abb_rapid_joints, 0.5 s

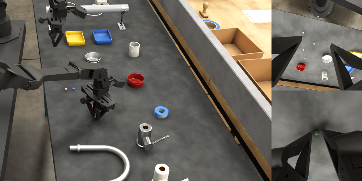R joints 34 39 69 0 73 0, 489 -177 13, -1 0 -100, -56 83 1, 24. L joints 53 27 56 4 97 58, 342 70 185, -4 -5 -100, -7 100 -5, 66. Camera 384 -1267 977, 17 78 -61, 99 -14 9
T_ROB_R: MoveAbsJ [34.2,38.7,68.8,0.4,72.9,-0.3], vmax, fine, tool0;
T_ROB_R: g_MoveTo 23.6;
T_ROB_L: MoveAbsJ [53.3,26.9,55.8,3.7,96.5,57.6], vmax, fine, tool0;
T_ROB_L: g_MoveTo 66.0;

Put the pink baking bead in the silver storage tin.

T_ROB_R: MoveAbsJ [34.2,38.7,68.8,0.3,73.0,-0.3], vmax, fine, tool0;
T_ROB_R: g_MoveTo 4.2;
